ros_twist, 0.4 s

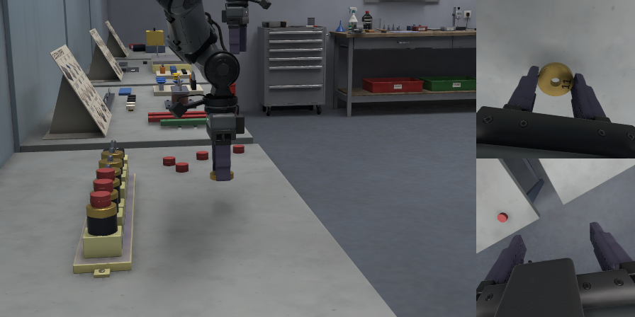R 348 -535 272, 0 0 -100, 0 -100 0, 94. L 237 188 77, 0 0 -100, 34 -94 0, 47. Base. Camera -71 1508 415, 20 -95 -22, -98 -20 -1

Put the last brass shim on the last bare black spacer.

right_twist: {linear: {x: 0.000, y: 0.000, z: 0.000}, angular: {x: 0.00, y: 0.00, z: 0.00}}
right_gripper: {position: 0.094}
left_twist: {linear: {x: 0.201, y: -0.095, z: 0.053}, angular: {x: 0.00, y: 0.00, z: 0.00}}
left_gripper: {position: 0.037}
cmd_vel: {linear: {x: 0.000, y: 0.000}, angular: {z: 0.000}}
